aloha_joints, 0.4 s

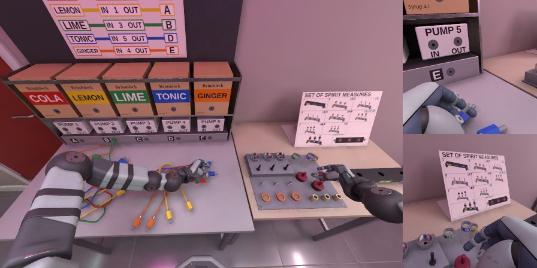R joints 136 112 66 138 73 30 -4, 407 -412 187, 52 37 -77, 57 -82 -1, 16, tips 12 19 104, 13 60 106, 5 37 62, -8 34 56. L joints 88 30 50 108 -15 35 -34, 499 -31 43, 7 -72 -69, -99 3 -14, 16, tips 12 -19 105, 13 -59 106, 5 -37 62, -8 -34 56. Torso joints 814. Base. Head 0 45. Camera 135 -2 650, 71 0 -71, 0 -100 0
[1.529, 0.515, 0.870, 1.883, -0.255, 0.604, -0.597, 0.20, 0.012, -0.019, 0.105, 0.013, -0.059, 0.106, 0.005, -0.037, 0.062, -0.008, -0.034, 0.056, 2.377, 1.962, 1.149, 2.402, 1.275, 0.523, -0.065, 0.20, 0.012, 0.019, 0.104, 0.013, 0.060, 0.106, 0.005, 0.037, 0.062, -0.008, 0.034, 0.056, 0.814, 0.000, 0.000, 0.000, 0.001, 0.785]

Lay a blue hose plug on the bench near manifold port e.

[1.431, 0.464, 0.828, 1.805, -0.438, 0.630, -0.733, 0.20, 0.012, -0.020, 0.105, 0.012, -0.059, 0.106, 0.005, -0.037, 0.062, -0.008, -0.034, 0.056, 2.377, 1.962, 1.149, 2.403, 1.275, 0.524, -0.064, 0.20, 0.012, 0.019, 0.104, 0.012, 0.059, 0.105, 0.005, 0.037, 0.063, -0.009, 0.034, 0.056, 0.814, 0.000, 0.000, 0.000, 0.001, 0.785]
